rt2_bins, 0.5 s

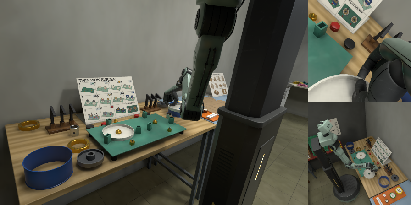R 488 -296 118, -14 -3 -99, 98 13 -14, 0, tips 22 48 127, 25 64 130, 8 54 76, -13 52 68. Base. Camera -289 588 503, 70 -65 -30, -65 -75 10

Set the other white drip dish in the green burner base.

0 144 223 129 129 127 194 255 128 128 128 128 128 128 128 128 128 128 128 128 128 128 128
